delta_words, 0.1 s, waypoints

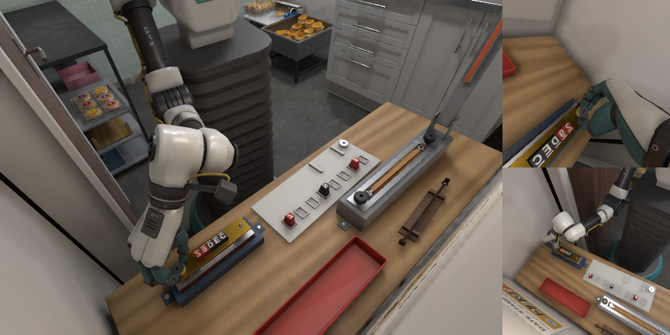R -172 475 207, 1 100 0, -48 1 -88, 19, tips 15 30 124, 24 65 125, 6 64 125, -10 41 57, -22 41 52. Base. Camera 551, -6 73 68, 100 8 0

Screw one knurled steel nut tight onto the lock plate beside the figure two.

R right 0 cw 39 tipleft 1 close 15t502511497i499494498m500496498r500502499l500500500 B500500500
